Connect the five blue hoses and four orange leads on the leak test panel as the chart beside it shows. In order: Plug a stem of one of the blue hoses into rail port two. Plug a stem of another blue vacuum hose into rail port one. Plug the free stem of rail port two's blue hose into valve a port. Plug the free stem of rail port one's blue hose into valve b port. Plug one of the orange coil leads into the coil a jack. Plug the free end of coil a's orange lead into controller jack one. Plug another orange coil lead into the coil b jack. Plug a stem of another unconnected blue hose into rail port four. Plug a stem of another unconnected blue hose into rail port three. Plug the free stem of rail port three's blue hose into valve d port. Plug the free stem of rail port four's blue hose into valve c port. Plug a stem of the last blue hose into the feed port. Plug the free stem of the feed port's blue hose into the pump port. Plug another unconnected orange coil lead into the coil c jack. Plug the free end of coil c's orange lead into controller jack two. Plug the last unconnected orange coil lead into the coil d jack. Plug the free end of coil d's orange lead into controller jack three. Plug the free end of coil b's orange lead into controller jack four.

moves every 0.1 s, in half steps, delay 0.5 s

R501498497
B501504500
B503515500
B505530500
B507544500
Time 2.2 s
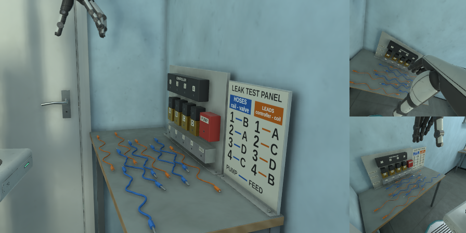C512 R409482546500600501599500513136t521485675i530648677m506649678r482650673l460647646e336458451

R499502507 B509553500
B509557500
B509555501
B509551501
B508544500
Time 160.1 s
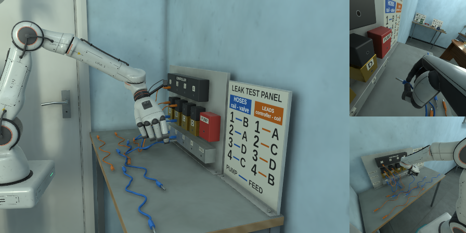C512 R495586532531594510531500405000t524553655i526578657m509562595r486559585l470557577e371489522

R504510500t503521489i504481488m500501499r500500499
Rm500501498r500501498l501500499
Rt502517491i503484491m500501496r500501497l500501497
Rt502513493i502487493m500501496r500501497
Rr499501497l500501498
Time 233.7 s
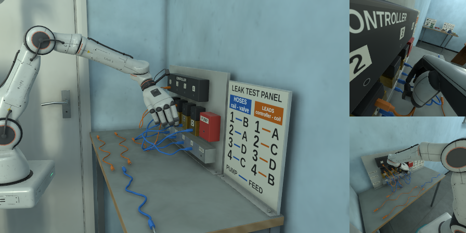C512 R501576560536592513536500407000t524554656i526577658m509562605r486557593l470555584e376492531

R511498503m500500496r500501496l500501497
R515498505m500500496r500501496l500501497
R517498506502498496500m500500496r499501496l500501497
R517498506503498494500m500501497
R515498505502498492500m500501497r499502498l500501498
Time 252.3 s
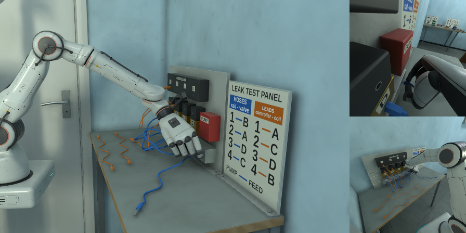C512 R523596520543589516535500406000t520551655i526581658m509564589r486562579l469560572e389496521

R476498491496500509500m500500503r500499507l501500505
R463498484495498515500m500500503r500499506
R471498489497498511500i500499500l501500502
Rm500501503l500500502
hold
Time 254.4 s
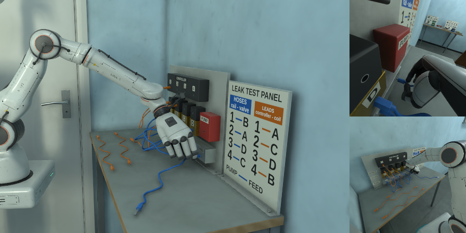C512 R518597518535593514536500407000t524552656i526578658m509562605r486557594l469556585e387495521

hold
Rr500501499l500500499
R502498499
R505498501
R506498503
R509498504
R511498503501500497500
R512498505500500496500
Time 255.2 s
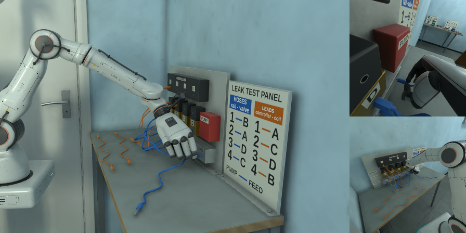C512 R518597518535593514536500407000t524552655i526577657m509562601r486557590l470556581e387495521

R513498506501498495500t502506498i501494497m500500499r500500499
R513496506501498495500l500500499
Rt502507498i501493497m500500498
Rr499500499
Rt503508497i502492496r499501499l501501499
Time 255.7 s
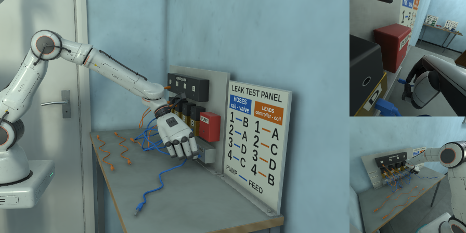C512 R519597518536592514535500406000t523552654i526577657m509562601r486558590l470556581e388496521

Rm500500499r500501498
Rt503509496i502491495
R510496506501498497500i501490495m500500499l500500499
R511496507502498496500t503510496m500500499
Ri502489495m500500499r500500499l500500499
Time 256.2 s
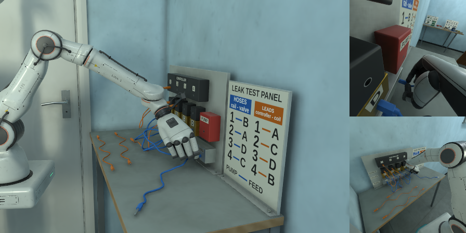C512 R520597518538591514535500406000t522553654i527577657m509562599r486558588l470557580e388496521

Rt503511495i502489494m500500499
Ri502488494m500500499r499500499l501500499
Rt504512494i503488493m500500499
Rt504513494i503487493m500500499r500501499
R502496503m500500499r500501499l500500499
R499496503499498498500t503514494i501486492m500500499
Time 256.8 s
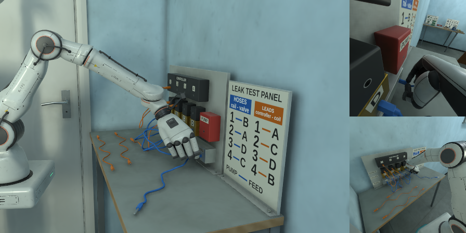C512 R520597518539591515535500407000t522553654i526576657m509562597r486558586l469557578e388496521

R499496503t503514493i501485491m500500499r500500499
Rt504515493m500500498r500500499l501501499
Ri503484491
Rt504515492i503484490r500501499
Rt504516492i502483489r500501499l500500499
R499496503i502482489m500500499r500500498
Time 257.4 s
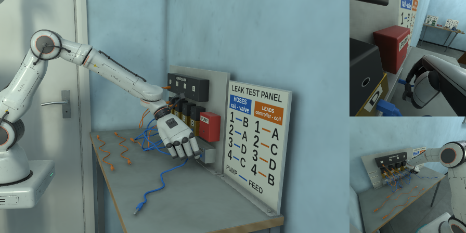C512 R520597518540590515535500407000t522554654i526576657m510562596r486559585l469557577e388495521

R495498499t504517492
Ri504481488r499500499l501500499
R495498499t504518491i504480487m500501499
Rr500501499
R495498499t504519490i504479486r500501499l500501499
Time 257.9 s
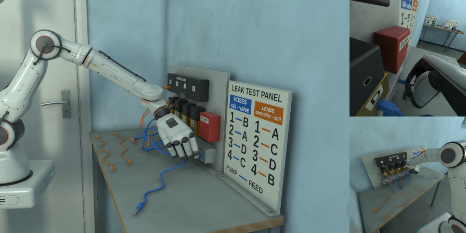C512 R520597519540591515535500406000t522555654i526577658m510562594r486560584l469558576e387495521

Rt504520490i504478486m500500499
Rt504520489i504478485r500501499
R497498499t505521489i505477485m500500499
Rt504518490i504480486m499500500r499500500
Rt503506496i502493493m499500503r500499502l501498503
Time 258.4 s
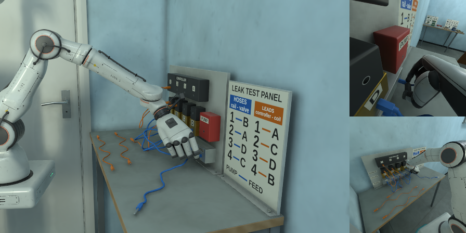C512 R520597518540591515536500407000t523555654i527577658m510563593r486560582l469558575e387495521

Rt502493499i499508497m500499510r500497508l501498504
R500498500t501489500i498513498m500499506r500498505l501498509
Rt501489501i498513499m500500503l501499507
R499498498t500493502i499507501m500500503r500500503l501499505
Rt500498501
Rm500500503r500500503
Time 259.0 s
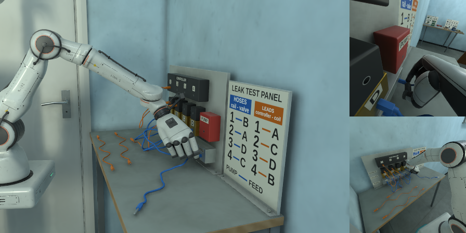C512 R520597519540591515536500407000t524554654i527578658m509563594r486559583l469557576e387495521

Ri500499500m500500503r500500503
hold
Rm500500503r500500502
hold
hold
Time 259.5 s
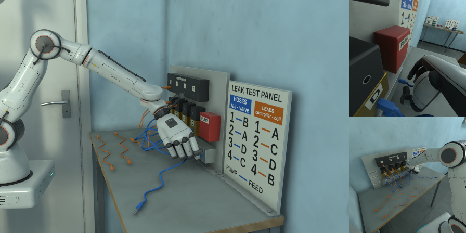C512 R520597519540591515536500407013t525542655i525591656m509562602r486558590l470555584e387495521

R485482495
R472462488
R451448479
R438452471501504502500
R436462452502520503500t500504498i500496498m500500498r500500499l500500499
R443476436500538504500t500501500i500498500m499500500r500500501l500500501
R452488428499548507500t500505498i501495498m500500498r500500499l500500499
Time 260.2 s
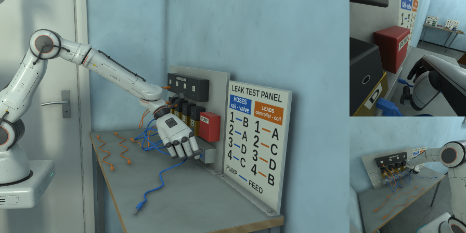C512 R519596518540591515536500407012t525543655i525591656m509562606r486558593l470555584e386494521

R461494428498552508500t500499501i500501501m500500501r500500501l500500501
R468500428498554508500i500501501
R472502431499554507500
R473502428500554509500l501500500
R477504431500554509500
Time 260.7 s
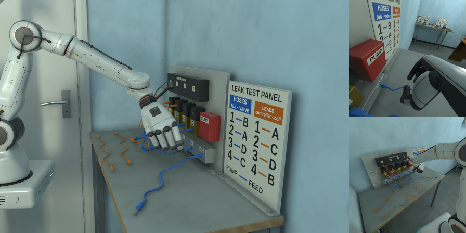C512 R503585506541591508518501402009t525545654i525588656m509562605r486557593l470555585e372489517

R477504431501554506500
R478506432501554506500
R479506431501554506500
R480508433502554508500
R480508433503554505500
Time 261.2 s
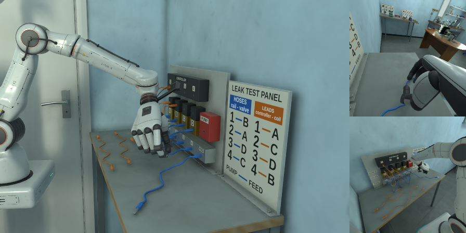C512 R494584486534593490470501405010t525544655i525589657m509562605r486557594l470555585e382492516

R481510435505552504500
R481514437505554504500
R482516441504552502500
R485520446504552502500
R487524452504552502500
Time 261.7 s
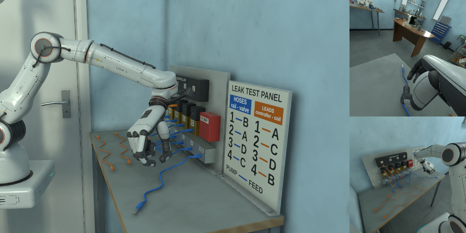C512 R488586467521596479427501431010t525544655i525589657m509562605r486557594l470555585e397501510

R491532468501546502500
R496536484500538500500
R500532496500526500500
R499524498500518500500
hold
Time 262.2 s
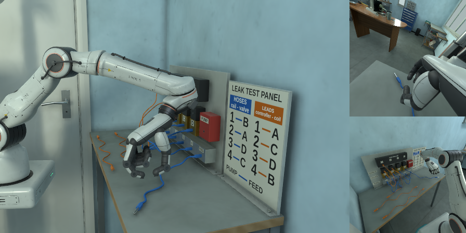C512 R483590451507597477403501475010t525544655i525589657m509562605r486557594l470555585e411515499

R498502501500502500500
hold
hold
R491510492499502498500
R484524484499504498500
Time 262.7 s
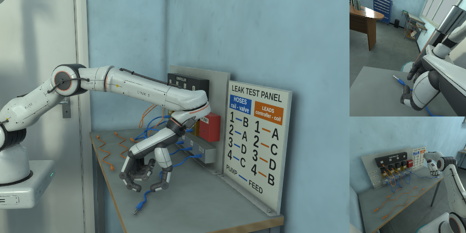C512 R482598448500597476400500502010t525544655i525589657m509562605r486557594l470555585e416523494

R484534479499504498500
R486534483500504500500
R490526490
R494514497
R496506500
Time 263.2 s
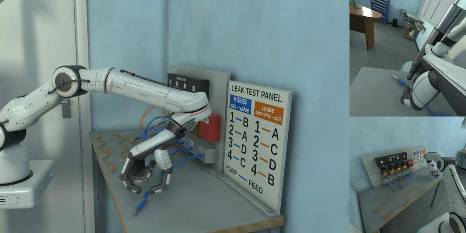C512 R481600447499597476400500504010t525544655i525589657m509562605r486557594l470555585e416523493

R498500501
hold
Rt500503500i500497500
Rt500505500i500495500
hold
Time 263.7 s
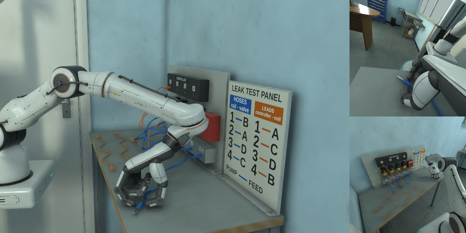C512 R478608444499597476400500506010t525544655i525589657m509562605r486557594l470555585e416524491

Rt500503500i501495500
Rt500502500i501495500
Rt500502500i501495500
Rt499503500i500495500
Rt500499500i500499500
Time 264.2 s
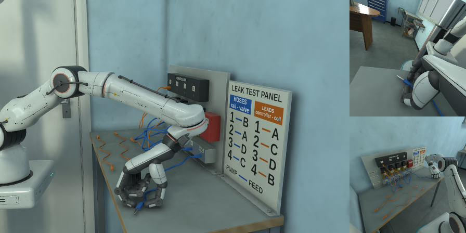C512 R478608444499597476400500506005t525548655i525586657m509562605r486557594l470555585e416524491

Rt500503498i500496498m500500499r500500499l500500499
Rt501505498i501495497m500500498r500500497l500501498
Rm500500497l500501497
Rr500500498
Rt500503499i500497499m500500498
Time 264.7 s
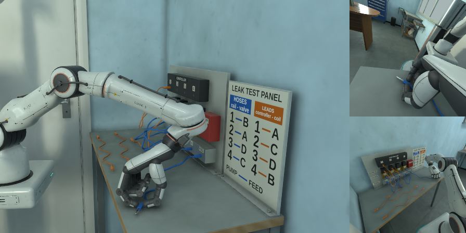C512 R478608444499597476400500506000t524551655i526580658m509562605r486557594l470555585e416524491

Rr500500499
hold
R498496501
R498486501
R497470499
